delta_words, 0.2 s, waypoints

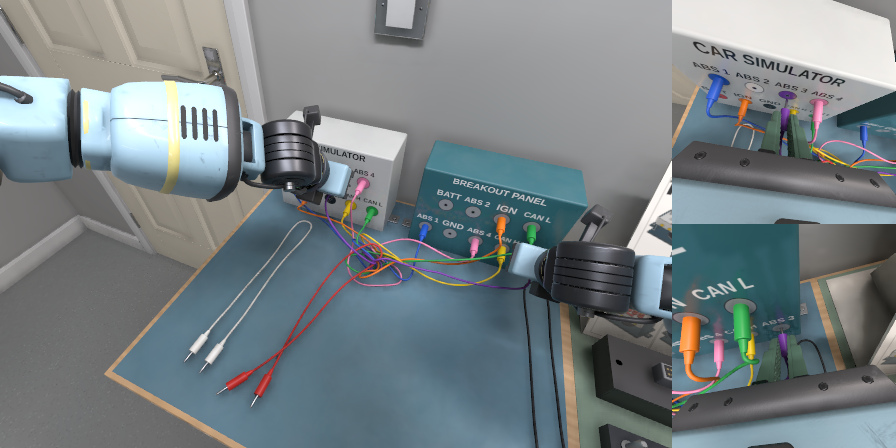R 343 453 339, 27 74 62, 92 0 -40, 11. L -7 387 476, 27 74 61, 92 0 -40, 11. Base. Head 0 46. Camera 517, 0 72 70, 100 0 0

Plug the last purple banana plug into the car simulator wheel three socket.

R down 1 away 1 tipaway 0 close 11 L right 1 up 2 tipaway 0 close 11 B500500500 E500497
